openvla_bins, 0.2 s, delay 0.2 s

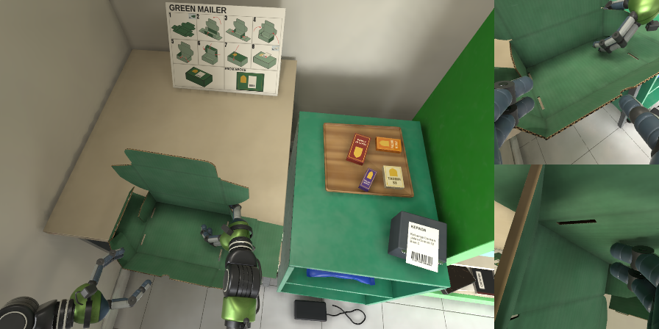R -91 159 862, -54 -25 81, -59 80 -14, 76, tips 0 -52 145, 12 42 145, -12 42 146. L -293 267 737, 55 -42 72, 73 67 -17, 88, tips 0 53 146, 12 -52 147, -12 -52 147. Base. Camera 859, -4 -49 -87

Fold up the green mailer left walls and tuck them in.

128 128 128 128 128 128 150 128 128 128 128 128 128 128 128 128 114 134 145 135 156 110 179 128 128 128 128 128 128 128 128 128 128 128 128
